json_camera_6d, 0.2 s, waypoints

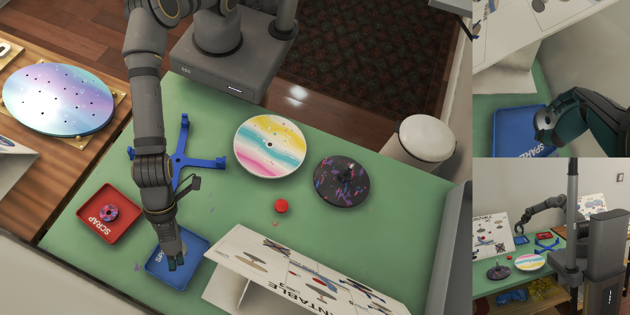R -130 202 764, -3 47 88, 18 87 -46, 35, tips 13 13 104, 17 62 105, 2 61 105. Base. Camera 851, 3 -47 -88
{"arm": {"position": [-0.130, 0.202, 0.764], "rotation": [0.984, -0.141, 0.113, 0.177, 0.869, -0.461], "gripper": 0.035, "thumb": [0.013, 0.013, 0.104], "index": [0.017, 0.062, 0.105], "middle": [0.002, 0.061, 0.105]}, "base": [0.000, 0.000, 0.000]}

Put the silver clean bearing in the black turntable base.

{"arm": {"position": [-0.122, 0.179, 0.726], "rotation": [0.975, -0.179, 0.133, 0.220, 0.863, -0.455], "gripper": 0.021, "thumb": [0.016, 0.046, 0.094], "index": [0.017, 0.039, 0.098], "middle": [0.004, 0.049, 0.101]}, "base": [0.000, 0.000, 0.000]}
